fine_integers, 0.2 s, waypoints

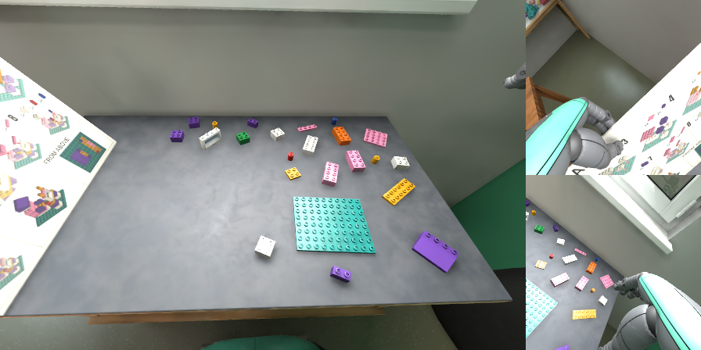R 396 -339 307, 0 0 -100, 100 0 0, 96, tips 15 -12 123, 21 106 124, 4 106 125, -13 107 122, -28 104 102. L 501 518 253, -2 -25 -97, -22 -94 25, 0, tips 16 -41 124, 24 -56 125, 7 -53 125, -10 -43 56, -22 -42 51. Base. Head -4 32. Camera 231 -6 417, 62 -6 -78, -7 -100 2
39590,-33880,30689,-22219,-22198,-2,9600,1492,-1201,12307,2112,10563,12425,393,10632,12533,-1256,10667,12163,-2816,10434,10224,50116,51776,25280,28707,-3229,140,0,1576,-4114,12354,2402,-5613,12531,658,-5310,12482,-1022,-4271,5609,-2201,-4220,5085,0,0,0,-712,5570

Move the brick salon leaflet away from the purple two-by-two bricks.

39591,-33890,30686,-22220,-22199,-1,9600,1492,-1200,12307,2112,10562,12425,393,10631,12533,-1256,10666,12164,-2816,10434,10224,50126,53003,24439,28704,-3231,135,0,1630,-5306,11883,2307,-5138,12350,575,-4578,12101,-1057,-4219,5593,-2163,-4219,5072,0,-2,0,-708,5573
